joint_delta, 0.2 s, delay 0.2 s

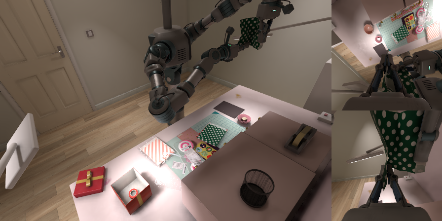R joints 57 55 -45 137 -126 27 -148, 439 -50 553, 52 85 4, 86 -52 -1, 2. L joints 125 -11 -96 39 -59 108 3, 504 -85 592, 0 0 -100, -77 -64 0, 2. Torso joints 439. Base. Camera 529 -957 817, -44 67 -60, 87 49 -9

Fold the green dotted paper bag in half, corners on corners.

R506486493488497503495498 L498497507497493503436498 B500500500
